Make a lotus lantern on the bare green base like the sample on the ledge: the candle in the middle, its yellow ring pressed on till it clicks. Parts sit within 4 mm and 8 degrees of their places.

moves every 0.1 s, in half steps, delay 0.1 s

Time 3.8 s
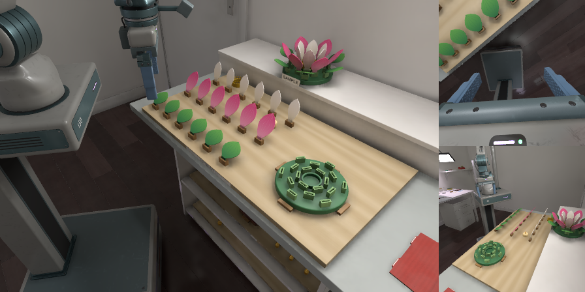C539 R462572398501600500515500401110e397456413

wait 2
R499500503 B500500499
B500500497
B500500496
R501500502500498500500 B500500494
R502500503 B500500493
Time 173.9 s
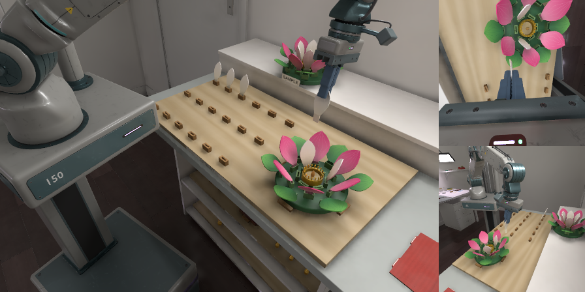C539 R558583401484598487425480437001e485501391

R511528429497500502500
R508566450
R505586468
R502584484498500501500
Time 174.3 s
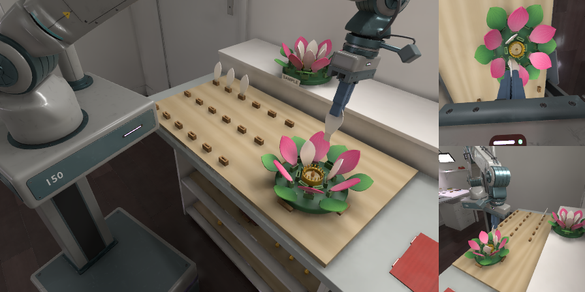C539 R561588386483598486425478437001e487505385

R499566496
R498544501
R500526500
R500512500
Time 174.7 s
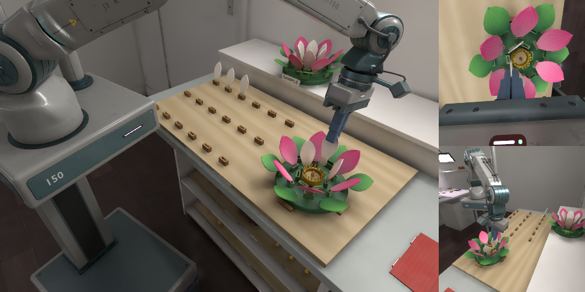C539 R561603384482597485426477437001e490512384

R500504500
hold
hold
R499508498502498499500
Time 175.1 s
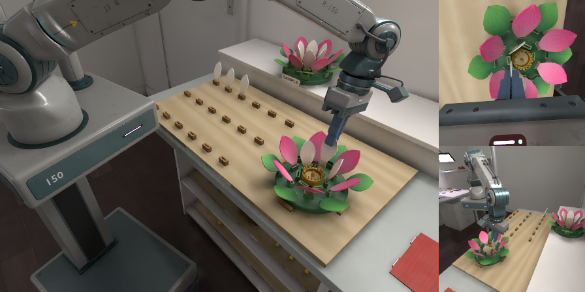C539 R561604384482597485425477437001e490512384

R499516498503498501500
R499522498503500501500
R500522500
R498524501
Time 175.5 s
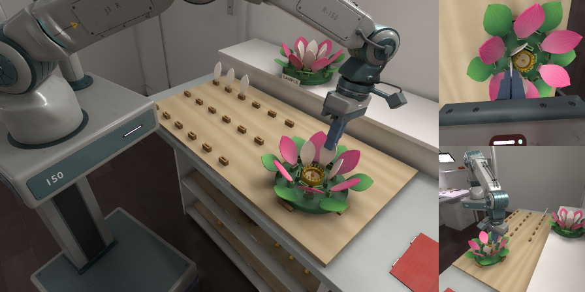C539 R561608384482598487426478437001e491514384

R498522501
R500516500
hold
hold
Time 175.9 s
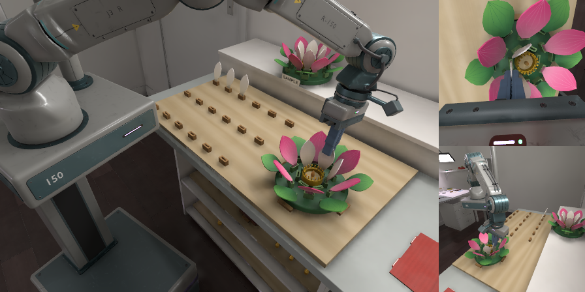C539 R561610384483598487426478437001e492516384

R500502500500500500513
hold
hold
hold
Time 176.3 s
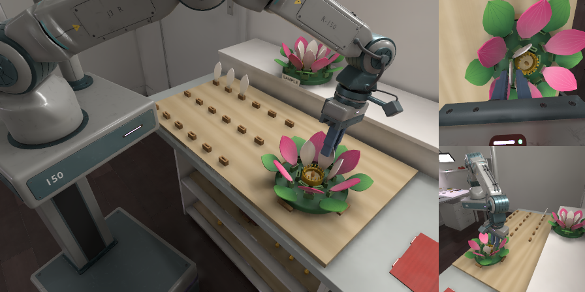C539 R561611384482598487426478437014e492516384

R500490500
R504474502
R506458506
R510450508
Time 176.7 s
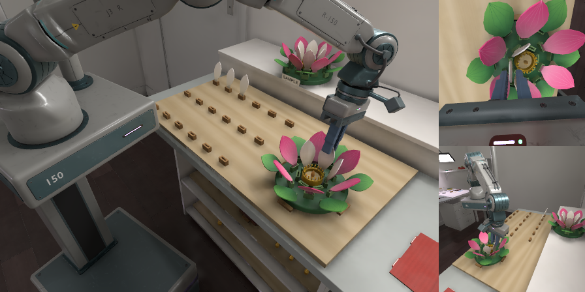C539 R561608384482598487426478437014e491515384

R508440516
R505428530
R495432551500500500504
R480454575
